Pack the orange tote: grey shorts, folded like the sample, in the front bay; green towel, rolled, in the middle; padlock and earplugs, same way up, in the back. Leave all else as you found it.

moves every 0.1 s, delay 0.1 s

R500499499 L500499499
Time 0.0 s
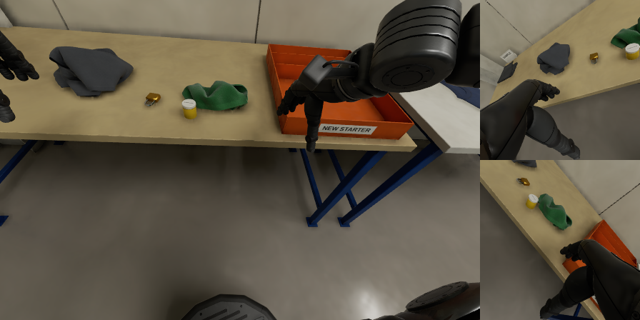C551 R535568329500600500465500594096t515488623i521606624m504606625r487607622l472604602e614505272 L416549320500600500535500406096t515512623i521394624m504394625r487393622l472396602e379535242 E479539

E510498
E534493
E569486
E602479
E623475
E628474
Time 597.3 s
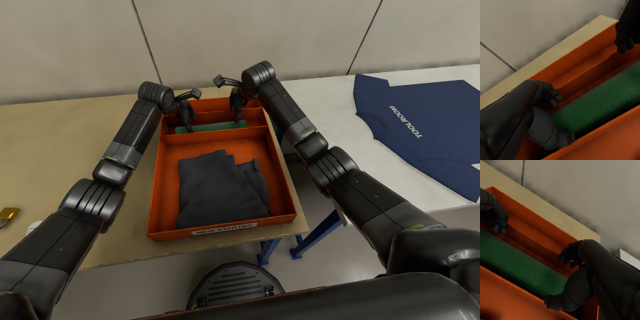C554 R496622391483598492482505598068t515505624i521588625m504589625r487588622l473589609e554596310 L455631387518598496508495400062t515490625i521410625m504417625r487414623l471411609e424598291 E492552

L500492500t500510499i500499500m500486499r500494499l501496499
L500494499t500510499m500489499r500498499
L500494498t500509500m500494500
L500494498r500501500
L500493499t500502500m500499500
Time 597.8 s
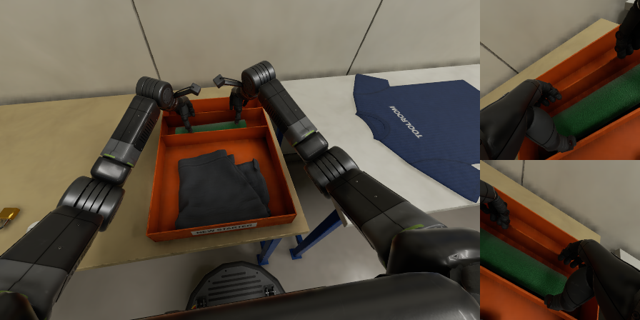C554 R496622391483598492482505598068t515505624i521588625m504589625r487588622l473589609e553596310 L455628387518598496508495400078t515499624i521409625m504404624r487407621l473407608e424597291 E492552

L500492499t500496500m500502500
L500492499m500505500
L500492499m500505501
L500492499
L501492499
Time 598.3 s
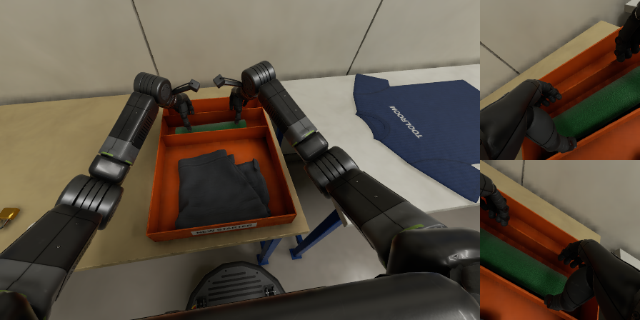C554 R496622391483598492482505598068t515505624i521588625m504589625r487588622l473589609e554596310 L455625387518598496508495400076t515499624i521409625m504407625r487408622l473407608e423596292 E492552

L500493499
L500493499
L500495499
L501496499
hold
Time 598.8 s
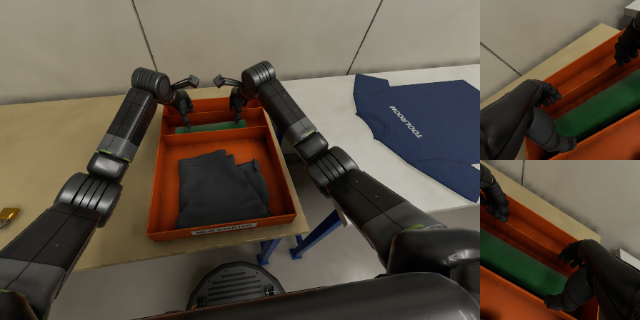C554 R496622391483598492482505598068t515505624i521588625m504589625r487588622l473589609e554596310 L455622387518598496508495400075t515498624i521409625m504408626r487408622l473407608e423595292 E492552

hold
L500499499
hold
R502497498t500498500i500502500m500502500r500503500l500504499 L500497499t500503500i500496500m500496500r500496500l499496498
R506492497 L501492498t500506500i500493500m500493500r500493500l499494497
R511485496 L501486496
R516478494 L502480494
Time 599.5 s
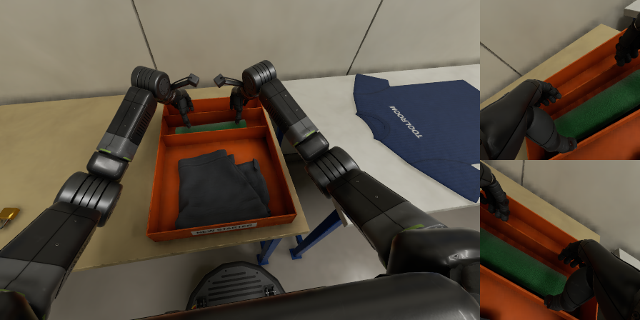C554 R497621391483598492482505598070t515504624i521590625m504590625r487590622l473592608e554596310 L455621387518598496508495400081t515501624i521405625m504405626r487405622l473406607e423594293 E492552

R521476491500500499500e519496502 L503478491
R527480485500499499500 L503482486
R532486480501498498500 L503488482500500501500
R532491475502495495500 L503493478500500503500
R531493473503493493500 L503495476500499505500
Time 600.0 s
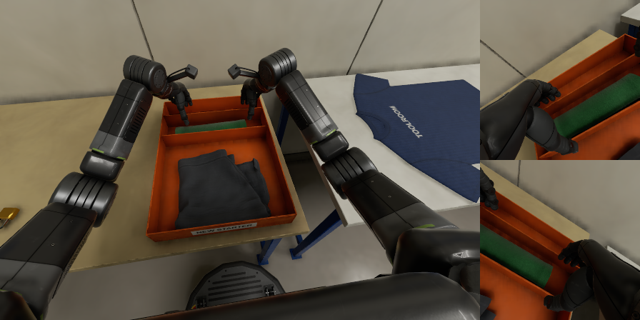C554 R509612385485599493481504598071t515504624i521590625m504590625r487591622l473593608e565597309 L456612382518598497509495400088t515504624i521402625m504401626r487401622l473405607e421595292 E492552

R529495471505491491500 L502497474500499506500
R527496470506490489500 L503496474500499507500
R524497469506489488500 L502497473500499507500
R522497469506489488500 L502497474500499507500
R520497470506489488500 L501499474500499508500
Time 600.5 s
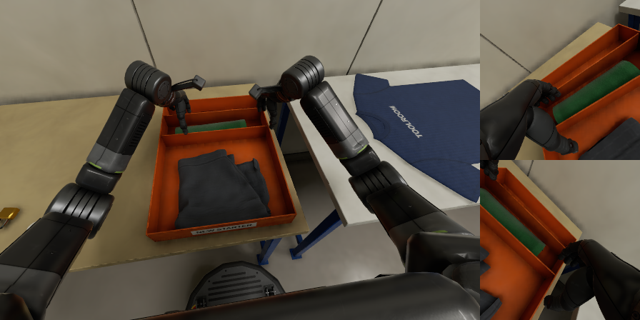C554 R524610372502600501466499594071t515504624i521590625m504590625r487591622l473593608e581600302 L457611369507600498511497401088t515504624i521402625m504401626r487401622l473405607e418599288 E492552

R518498470506489488500 L501498475500500508500
R517499471506489488500 L501499475500499508500e493502495
R516499472506489488500 L501499475500499507500
R515499473505489489500 L501499477500499507500
R512499477504491491500 L500499481500500506500
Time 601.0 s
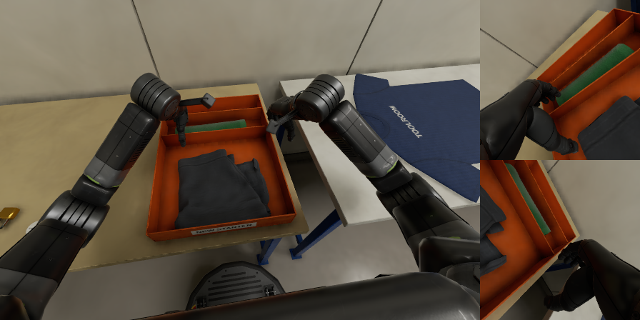C554 R534609358521597515448498586071t515504624i521590625m504590625r487591622l473593608e595600294 L457610357494600498513499401088t515504624i521402625m504401626r487401622l473405607e415601285 E492552

R509500482503493493500 L500499485499500505500
R505499487503495495500 L499499489499499503500
R502499493
L500499498500500500500
hold
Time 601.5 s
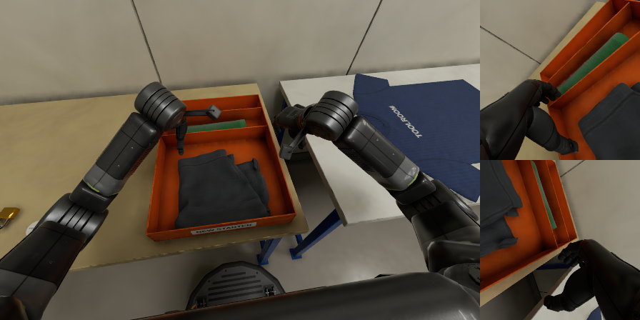C554 R538609350530593523439500579071t515504624i521590625m504590625r487591622l473593608e602598289 L456610351487599498514500401088t515504624i521402625m504401626r487401622l473405607e414602284 E492552

hold
hold
R499499499500500499500
B500501500
B499505500
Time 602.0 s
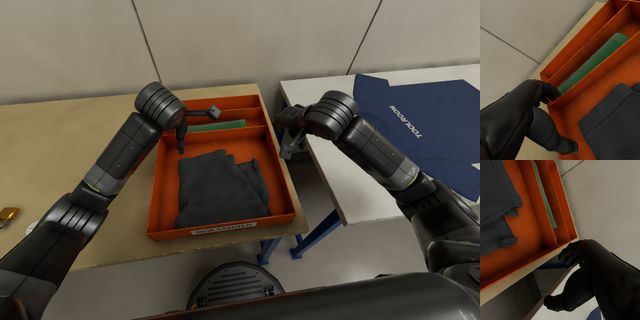C554 R538609350530593523439500579071t515504624i521590625m504590625r487591622l473593608e602598289 L457610351487599498514500401088t515504624i521402625m504401626r487401622l473405607e414602284 E492552

B497512500
B495521500
B494528501
B492535501
B491541501
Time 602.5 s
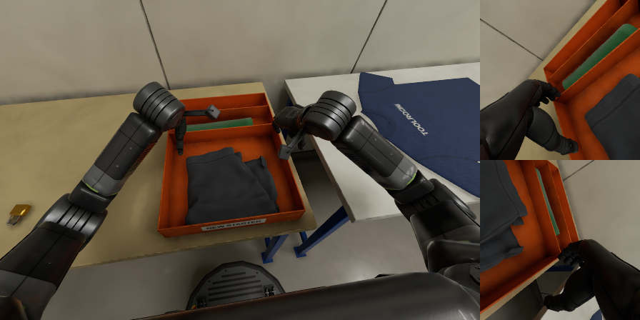C554 R538609350530592523439500579071t515504624i521590625m504590625r487591622l473593608e602598290 L456610350487599498514500401088t515504624i521402625m504401626r487401622l473405607e414602284 E492552

B489548500
B488553501
B487558501
L498499498 B486562501
B485566501
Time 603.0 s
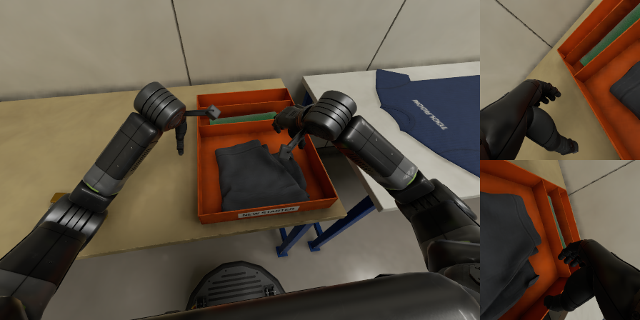C554 R538609350530593523439500579071t515504624i521590625m504590625r487591622l473593608e604598291 L456610350487599498514500401088t515504624i521402625m504401626r487401622l473405607e416602285 E492552

B484568501
B484571501
B484572501
B484573501
B483572501
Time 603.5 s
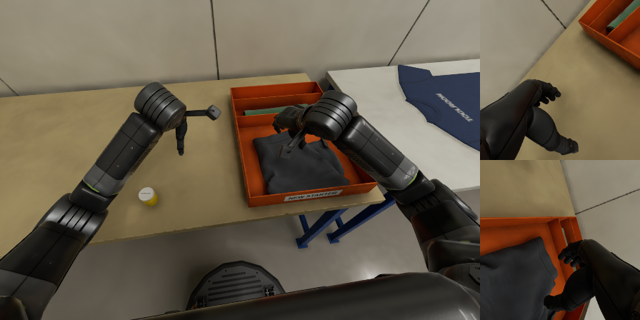C554 R538609350530592523439500579071t515504624i521590625m504590625r487591622l473593608e605598291 L456610350487599498514500401088t515504624i521402625m504401626r487401622l473405607e417602285 E492552

B484570501
B484569501
B485566501
R501499500 B486563501
B487558501
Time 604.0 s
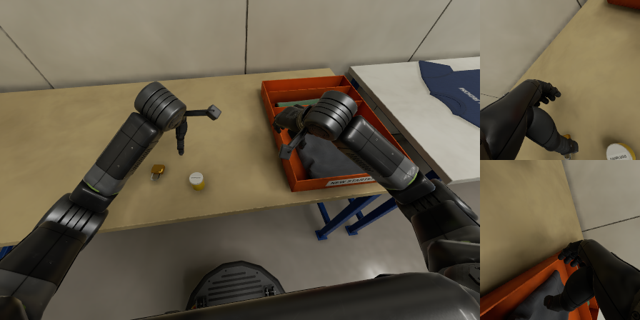C554 R538609350530592523439500579071t515504624i521590625m504590625r487591622l473593608e605598291 L457610351487599498514500401088t515504624i521402625m504401626r487401622l473405607e417602285 E492552

B488554501
B489548501
B490542501
B492535501
B493529501
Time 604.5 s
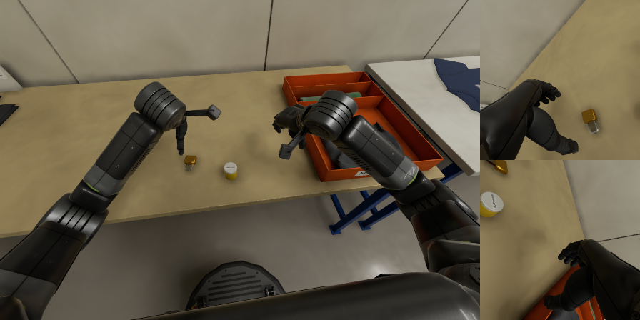C554 R539609350531592523439500579071t515504624i521590625m504590625r487591622l473593608e604598290 L457610351487599498514500401088t515504624i521402625m504401626r487401622l473405607e417602285 E492552

B495522500
B497515500
hold
hold
hold
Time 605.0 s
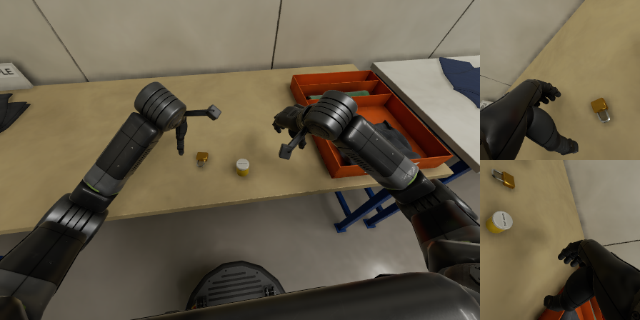C554 R539609350531592523439500579071t515504624i521590625m504590625r487591622l473593608e603598290 L457610351487599498514500401088t515504624i521402625m504401626r487401622l473405607e415602284 E492552

hold
hold
hold
hold
hold
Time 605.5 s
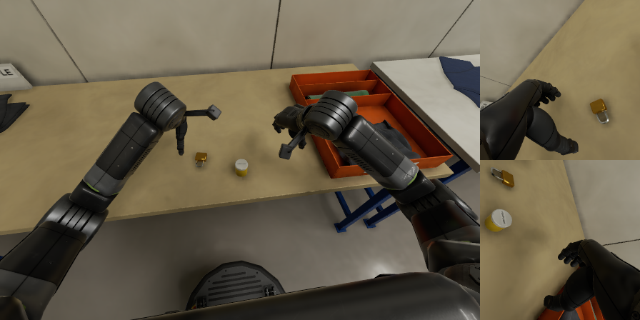C554 R538609350530592523439500579071t515504624i521590625m504590625r487591622l473593608e602598289 L457610351487599498514500401088t515504624i521402625m504401626r487401622l473405607e414602284 E492552

hold
Lt500497500i500504500m500504500r500491499l500493497
Lr499486496l499495498
Lr498486496l497496498
Lr497486495l496496498
Lr498486494l496496498
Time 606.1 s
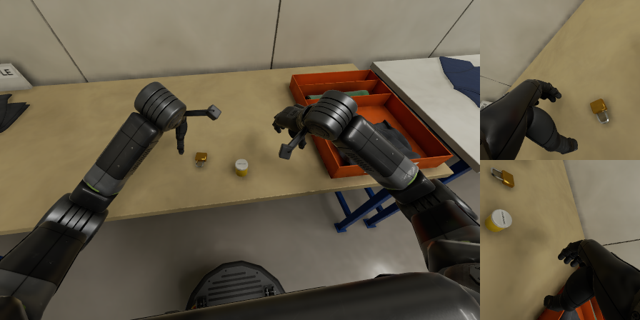C554 R538609350530592523439500579071t515504624i521590625m504590625r487591622l473593608e601598289 L457610351487599498514500401081t515501624i521406625m504405626r486387618l471401605e414602284 E492552

Lr498486493l498496498
Lr499487492l498496497
Lr499487491l499496497
Lr499488491l499496497
Lr499491492
